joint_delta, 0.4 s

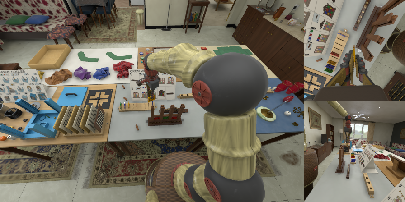R joints -22 4 27 94 1 55 81, 490 205 290, 1 1 -100, -86 -51 -2, 3. Torso joints 230. Base. Camera 3 197 915, 58 0 -81, 1 -100 0

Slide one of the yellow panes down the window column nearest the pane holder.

R521418494567494532739497 B500500500
